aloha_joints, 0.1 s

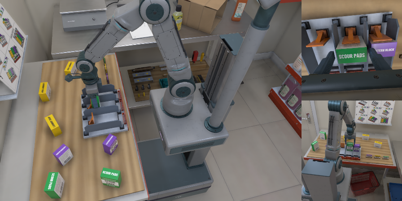R joints 9 16 -2 123 1 41 -13, 451 -75 114, 0 0 -100, 2 -100 0, 78. Torso joints 531. Base. Camera 379 640 918, -18 -62 -77, -97 23 4
[0.162, 0.276, -0.032, 2.150, 0.016, 0.715, -0.220, 0.71, 0.531, 0.000, 0.000, 0.000]

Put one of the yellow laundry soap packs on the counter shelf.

[0.150, 0.254, -0.037, 2.115, 0.016, 0.772, -0.182, 0.71, 0.531, 0.000, 0.000, 0.000]
